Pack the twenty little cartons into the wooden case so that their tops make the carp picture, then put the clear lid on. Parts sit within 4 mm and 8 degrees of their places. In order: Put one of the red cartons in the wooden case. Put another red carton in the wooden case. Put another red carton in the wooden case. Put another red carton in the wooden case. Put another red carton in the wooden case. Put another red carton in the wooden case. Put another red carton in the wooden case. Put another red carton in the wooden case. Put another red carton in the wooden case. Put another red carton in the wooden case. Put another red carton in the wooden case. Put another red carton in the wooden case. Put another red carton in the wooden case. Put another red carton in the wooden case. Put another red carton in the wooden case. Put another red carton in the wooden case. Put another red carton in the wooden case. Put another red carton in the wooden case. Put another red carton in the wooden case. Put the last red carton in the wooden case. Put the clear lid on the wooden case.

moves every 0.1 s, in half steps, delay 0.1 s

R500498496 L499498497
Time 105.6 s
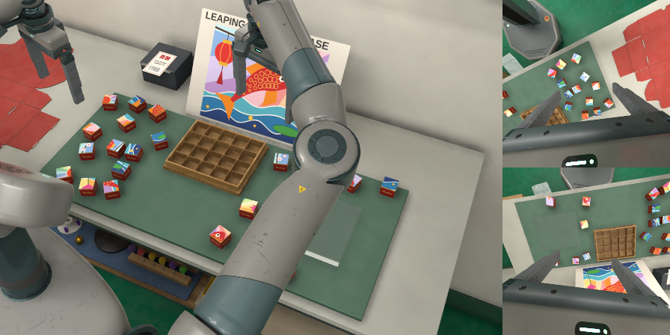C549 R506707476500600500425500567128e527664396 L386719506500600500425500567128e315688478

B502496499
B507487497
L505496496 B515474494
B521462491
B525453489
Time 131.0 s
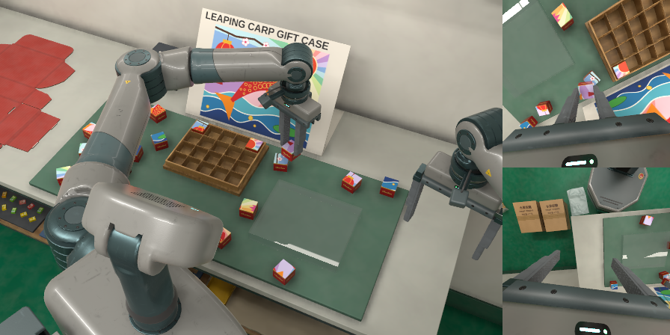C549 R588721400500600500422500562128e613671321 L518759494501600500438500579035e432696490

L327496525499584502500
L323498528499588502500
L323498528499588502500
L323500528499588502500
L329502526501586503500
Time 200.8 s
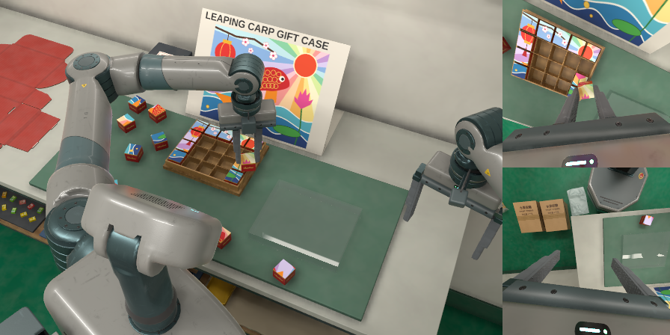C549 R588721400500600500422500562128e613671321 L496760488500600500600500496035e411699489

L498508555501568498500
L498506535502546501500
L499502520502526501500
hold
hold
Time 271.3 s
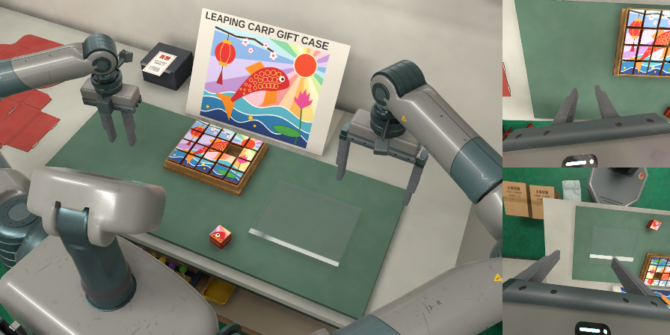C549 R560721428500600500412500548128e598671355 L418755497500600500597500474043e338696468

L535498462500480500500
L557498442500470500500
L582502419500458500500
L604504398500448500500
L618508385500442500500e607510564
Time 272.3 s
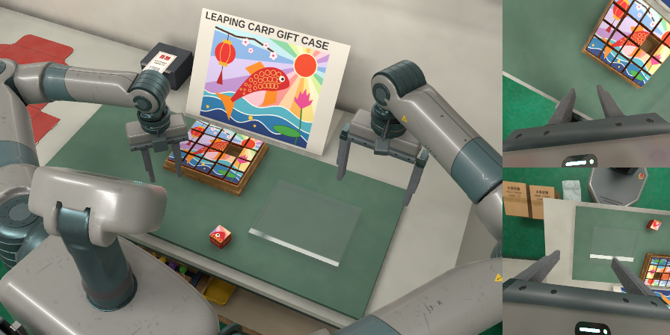C549 R560721428500600499412500548128e598671355 L452758464500600501594500534053e374699486

L622518376498434499500e689516535
L617522383498438499500
L600524398498446499500
L581524418498456499500
L554520443498470499500
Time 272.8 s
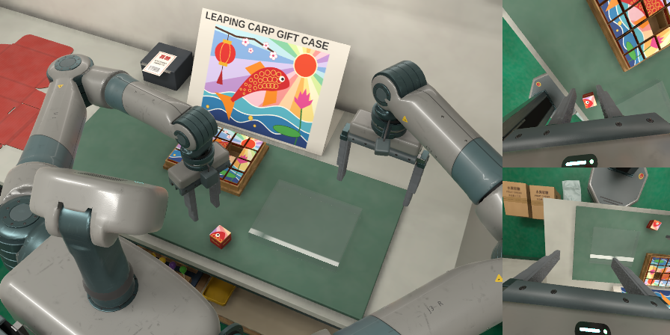C549 R560721428500600500412500548128e598671355 L475762442500600500572500569050e409703490

L534516464500482500500
L517508480
L507504490501496498500
hold
hold
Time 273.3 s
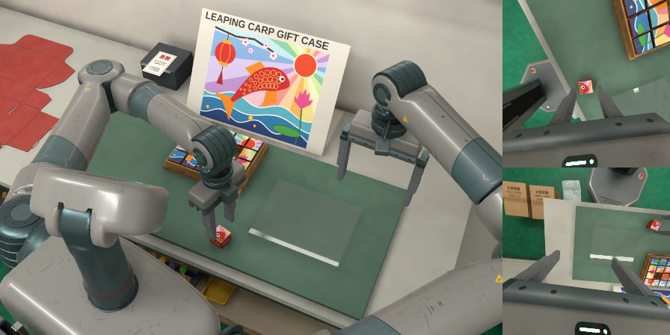C549 R560721428500600500412500548128e598671355 L481765436500600500564500577050e416705490

hold
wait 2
L496498498
L496500500
hold
hold
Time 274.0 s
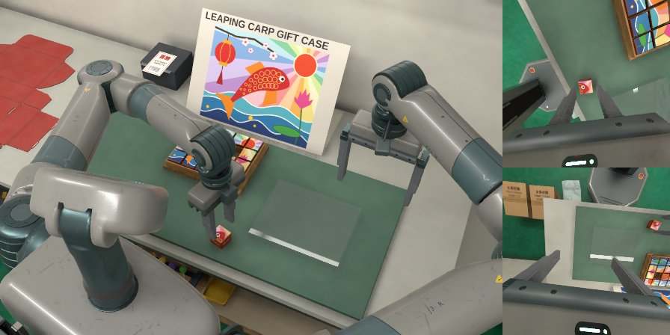C549 R560721428500600500412500548128e598671355 L480765436500600500564500577050e416705490

hold
L496504500
L496512500
L496524500
L496532498500500500492
L496530498
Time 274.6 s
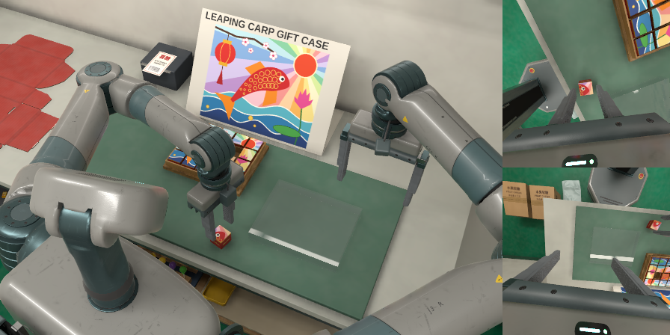C549 R560721428500600500412500548128e598671355 L480767436500600500564500577050e415707490

L498524499
L499514497
hold
hold
L498500499500500500490
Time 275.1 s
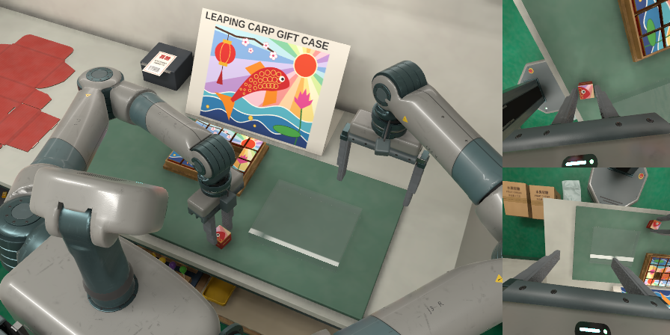C549 R560721428500600500412500548128e598671355 L480771436500600500564500577042e415709489

hold
hold
hold
hold
hold
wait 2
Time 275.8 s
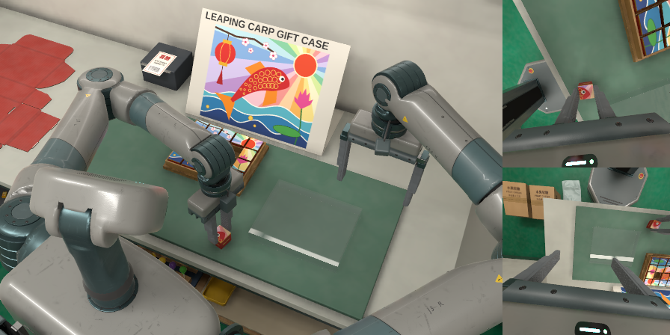C549 R560721428500600500412500548128e598671355 L480772436500600500564500577035e414709489

L501498498500500500495
hold
hold
L498498499
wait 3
L499490502500502500500
L501478507500506500500
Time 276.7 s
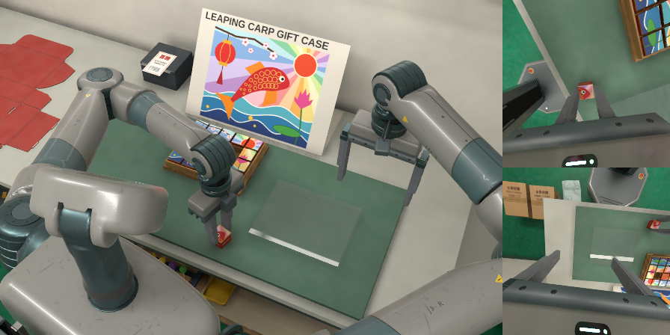C549 R560721428500600500412500548128e598671355 L480772436500600500564500577035e414709489

L503462524500516500500
L505450547500528500500
L506444580500546500500
L509444608500562500500
L513454633501576498500
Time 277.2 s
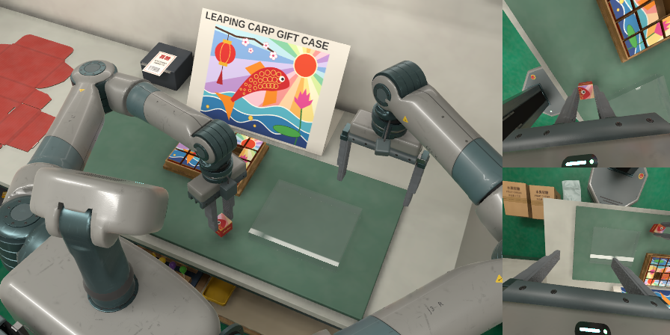C549 R560721428500600500412500548128e598671355 L481764445500600500577500564035e409703490

L514466647501584498500
L514480656501590498500
L514490660503594499500
L513498662503594499500e482494500
L514504660503594499500e496496500
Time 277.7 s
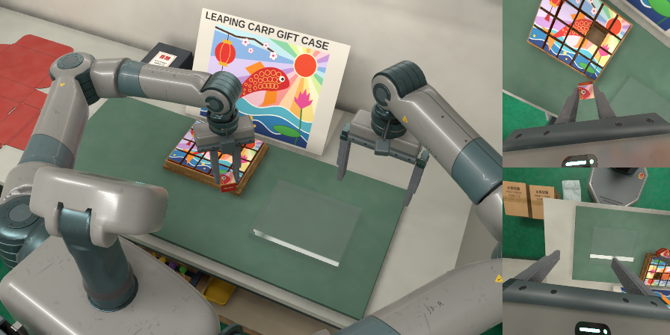C549 R560721428500600500412500548128e598671355 L484759474500600499599500511035e401700491

L513508644503584499500e504498500
L511512623504570497500e513502500
L509510588504552497500e513502500
L505508556503534499500
L503506529503520499500
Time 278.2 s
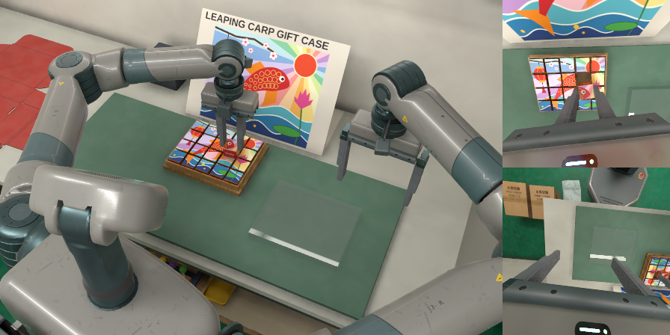C549 R560721429500600500412500548128e598671355 L486760499500600499593499462035e402699491

hold
hold
hold
hold
hold
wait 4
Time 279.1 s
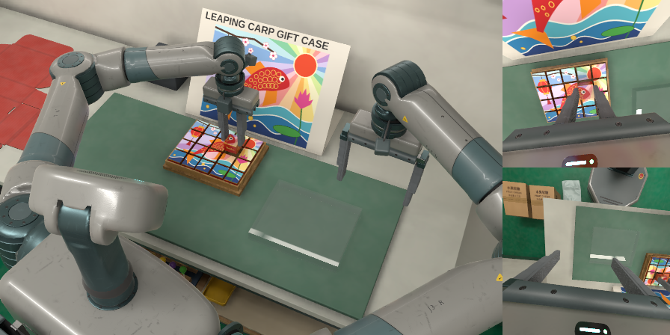C549 R560721428500600500412500548128e598671355 L487761502500600500590500457035e402700491

L499504497
L499514497
L499528497
L499536497
L499536497
L498528499500498500514
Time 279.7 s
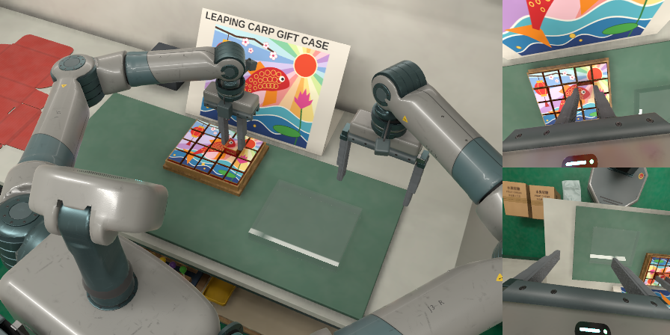C549 R560721428500600500412500548128e598671355 L487767502500600499590500457035e402702490

L498516499500498500507
hold
L499502497
hold
hold
hold
